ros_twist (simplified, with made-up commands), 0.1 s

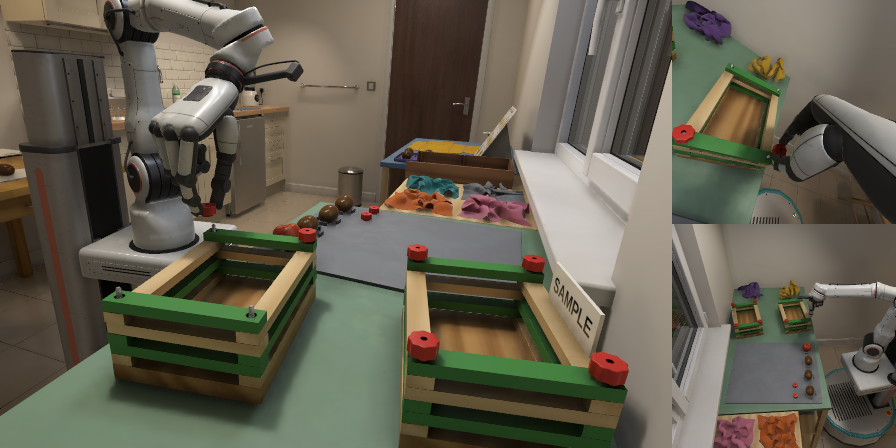R 362 -315 158, 0 -1 -100, -26 -97 0, 9, tips 22 46 176, 22 89 178, 9 64 89, -14 61 80, -31 59 72. Base. Camera 689 -908 347, -18 93 -32, 98 20 4

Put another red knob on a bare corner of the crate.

twist: {linear: {x: 0.016, y: 0.011, z: -0.015}, angular: {x: 0.00, y: 0.00, z: 0.00}}
gripper: {position: 0.000}
thumb: {thumb_x: 0.000, thumb_y: 0.000, thumb_z: 0.000}
index: {index_x: 0.000, index_y: 0.000, index_z: 0.000}
middle: {middle_x: 0.000, middle_y: 0.000, middle_z: 0.000}
ring: {ring_x: 0.000, ring_y: 0.000, ring_z: 0.000}
little: {little_x: 0.000, little_y: 0.000, little_z: 0.000}
cmd_vel: {linear: {x: 0.000, y: 0.000}, angular: {z: 0.00}}
